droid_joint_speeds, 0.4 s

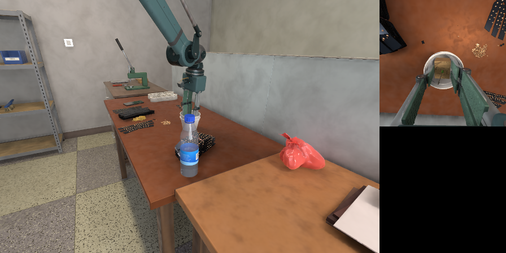R joints -34 46 133 7 89 11, 782 548 89, -4 11 -99, -39 91 12, 51. Torso joints 186. Camera 482 -353 411, 29 88 -38, 95 -31 1

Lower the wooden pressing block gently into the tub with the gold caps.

[0.00, -0.03, -0.03, 0.00, 0.00, 0.00, 0.69, 0.000]
